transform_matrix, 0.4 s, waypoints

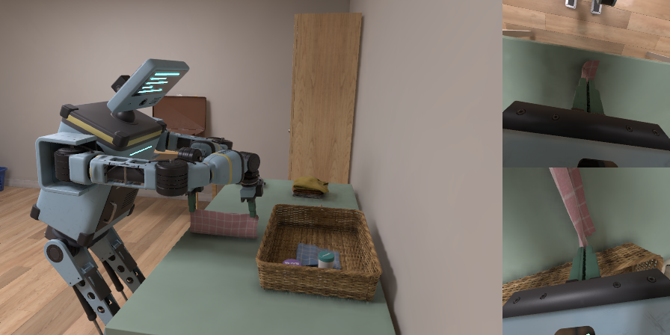R 589 24 109, 9 12 -99, 4 99 13, 2. L 349 24 108, 0 5 -100, 5 100 5, 2. Base. Camera 826 -1233 622, -19 95 -25, 98 20 1
right matrix: -0.995 0.045 0.090 0.589 0.056 0.991 0.123 0.024 -0.084 0.127 -0.988 0.109; gripper: 0.002
left matrix: -0.999 0.052 -0.002 0.349 0.052 0.997 0.052 0.024 0.004 0.052 -0.999 0.108; gripper: 0.002
base: 0.000 0.000 0.000

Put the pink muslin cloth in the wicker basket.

right matrix: -0.996 0.028 0.081 0.588 0.060 0.906 0.418 -0.040 -0.061 0.421 -0.905 0.055; gripper: 0.000
left matrix: -0.999 0.049 0.001 0.349 0.049 0.986 0.162 -0.038 0.007 0.162 -0.987 0.055; gripper: 0.000
